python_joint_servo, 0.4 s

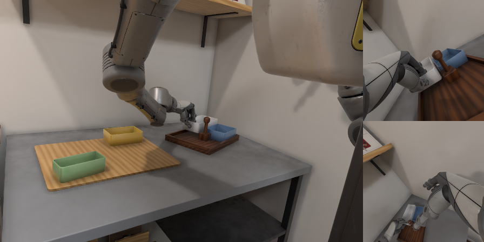R joints 30 13 -17 139 1 -105 96, 599 -149 420, 54 63 -56, 73 -68 -7, 104, tips 9 -10 133, 25 112 135, 7 113 135, -11 113 131. L joints 48 28 -68 45 -7 19 68, 804 101 67, 33 -37 -87, -61 62 -49, 0, tips 17 -43 133, 25 -57 135, 7 -57 135, -11 -59 131. Torso joints 902. Base. Camera -251 277 352, 96 -12 -25, -10 -99 10
right.servo_j([0.521, 0.235, -0.298, 2.435, 0.015, -1.837, 1.677])
right.gripper.move(0.104)
right.move_thumb(0.009, -0.010, 0.133)
right.move_index(0.025, 0.112, 0.135)
right.move_middle(0.007, 0.113, 0.135)
right.move_ring(-0.011, 0.113, 0.131)
left.servo_j([0.836, 0.485, -1.195, 0.778, -0.128, 0.338, 1.186])
left.gripper.move(0.000)
left.move_thumb(0.017, -0.043, 0.133)
left.move_index(0.025, -0.057, 0.135)
left.move_middle(0.007, -0.057, 0.135)
left.move_ring(-0.011, -0.059, 0.131)
torso.move(0.902)
base.move(0.000, 0.000, 0.000)

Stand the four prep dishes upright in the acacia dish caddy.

left.servo_j([0.798, 0.499, -1.158, 0.844, -0.141, 0.283, 1.171])
left.move_thumb(0.018, -0.080, 0.113)
left.move_index(0.020, -0.034, 0.122)
left.move_middle(0.005, -0.044, 0.127)
left.move_ring(-0.012, -0.054, 0.129)
